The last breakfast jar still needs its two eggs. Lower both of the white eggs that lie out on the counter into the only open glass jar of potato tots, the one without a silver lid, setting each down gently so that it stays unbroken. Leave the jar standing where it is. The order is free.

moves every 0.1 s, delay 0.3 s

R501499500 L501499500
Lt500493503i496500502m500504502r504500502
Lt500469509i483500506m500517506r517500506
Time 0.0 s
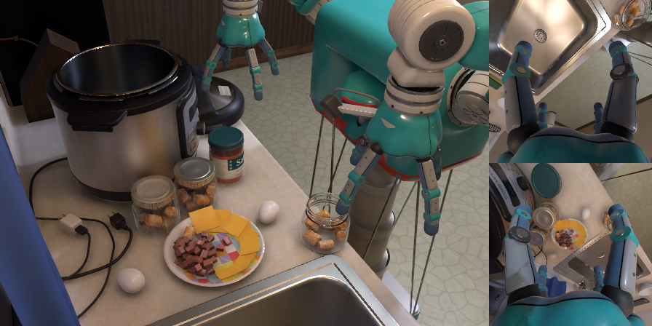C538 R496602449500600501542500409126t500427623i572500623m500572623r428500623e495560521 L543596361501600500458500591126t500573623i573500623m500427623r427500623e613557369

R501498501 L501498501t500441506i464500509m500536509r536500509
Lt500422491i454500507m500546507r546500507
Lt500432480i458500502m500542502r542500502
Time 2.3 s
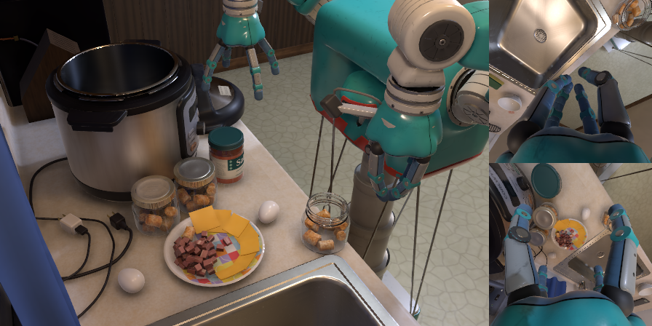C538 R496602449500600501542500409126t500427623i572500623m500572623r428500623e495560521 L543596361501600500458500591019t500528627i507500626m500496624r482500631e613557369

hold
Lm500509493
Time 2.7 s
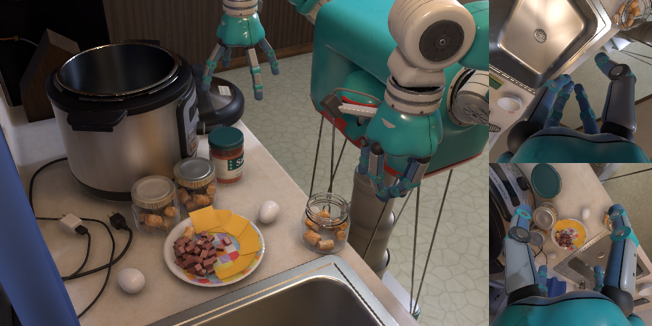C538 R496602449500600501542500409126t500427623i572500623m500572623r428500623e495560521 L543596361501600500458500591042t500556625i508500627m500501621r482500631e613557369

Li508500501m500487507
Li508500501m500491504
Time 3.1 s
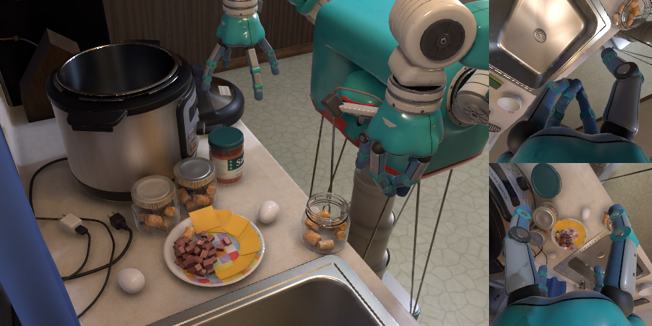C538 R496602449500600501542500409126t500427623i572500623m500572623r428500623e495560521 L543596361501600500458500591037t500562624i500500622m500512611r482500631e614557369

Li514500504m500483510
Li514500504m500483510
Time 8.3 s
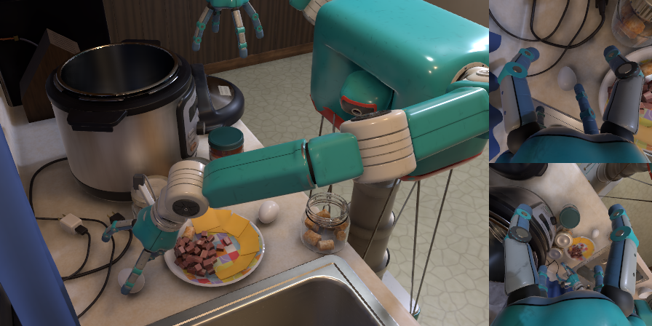C538 R489596482500600501542500409126t500427623i572500623m500572623r428500623e487557554 L447663396450585518514487598126t500566623i563500623m500419619r482500631e544597386

L498508502m500499499
hold
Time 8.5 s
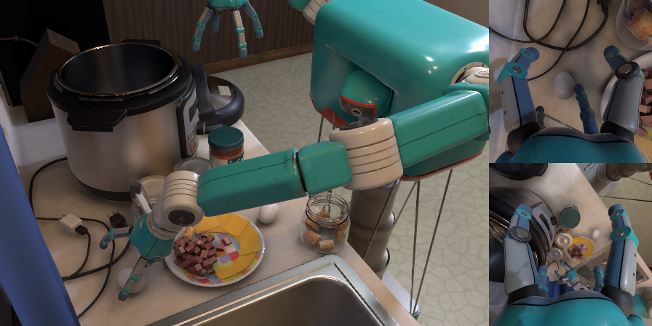C538 R489596482500600501542500409126t500427623i572500623m500572623r428500623e487557554 L445669397450585518514487598126t500566623i563500623m500419619r482500631e541602389

hold
L501498500m500501500
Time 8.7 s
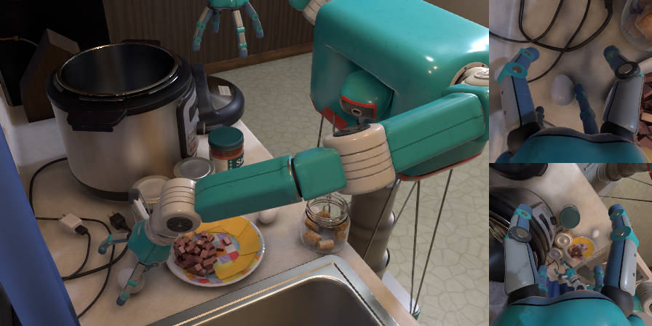C538 R489596482500600501542500409126t500427623i572500623m500572623r428500623e487557554 L444673398450585518514487598126t500566623i563500623m500419619r482500631e540606391

hold
Lm500502501
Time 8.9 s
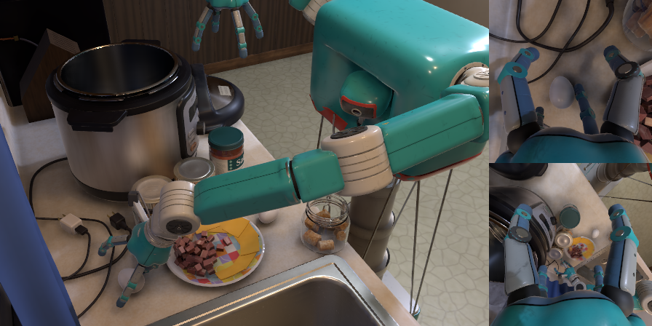C538 R489596482500600501542500409126t500427623i572500623m500572623r428500623e487557554 L443674398450585518514487598126t500566623i563500623m500418618r482500631e540607392

Lm500502501
hold
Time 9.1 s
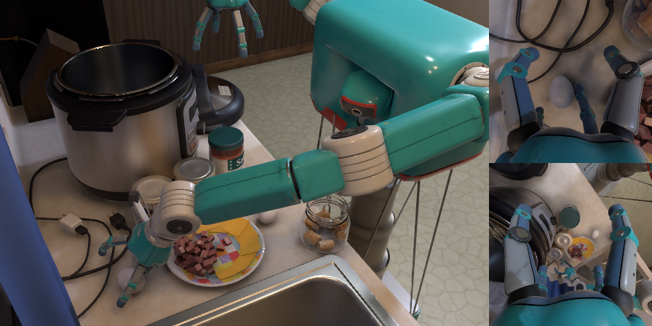C538 R489596482500600501542500409126t500427623i572500623m500572623r428500623e487557554 L443674398450585518514487598126t500566623i563500623m500418618r482500631e540606392

Lm500502501
hold
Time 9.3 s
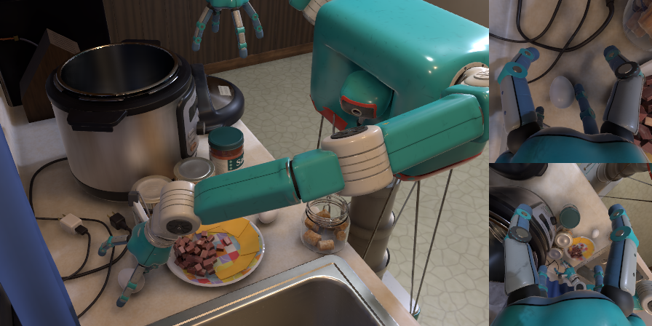C538 R489596482500600501542500409126t500427623i572500623m500572623r428500623e487557554 L443674398450585518514487598126t500566623i563500623m500419618r482500631e540606392

Lm500502501
hold
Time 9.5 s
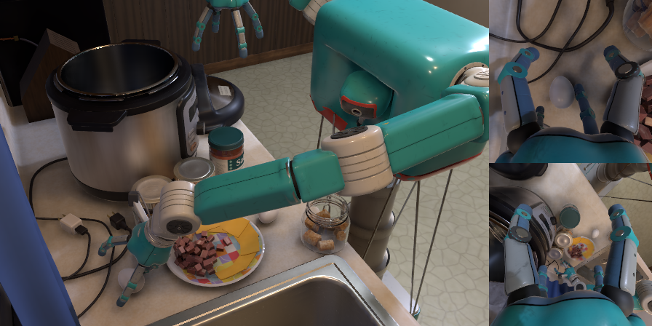C538 R489596482500600501542500409126t500427623i572500623m500572623r428500623e487557554 L443674398450585518514487598126t500566623i563500623m500420619r482500631e540606392

Lm500502501
hold
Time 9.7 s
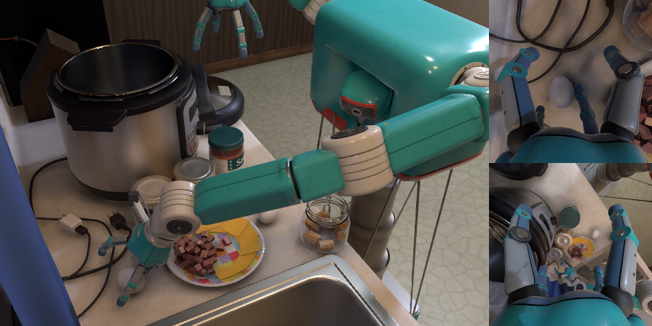C538 R489596482500600501542500409126t500427623i572500623m500572623r428500623e487557554 L443674398450585518514487598126t500566623i563500623m500421619r482500631e540606392

Lm500502501
hold
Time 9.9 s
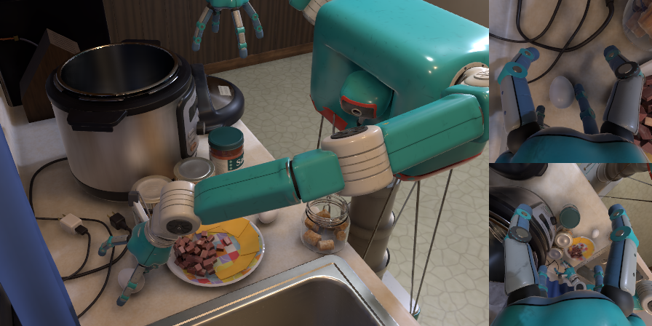C538 R489596482500600501542500409126t500427623i572500623m500572623r428500623e487557554 L443674398450585518514487598126t500566623i563500623m500422620r482500631e540606392

Lm500502501
Lt500499500m500507503
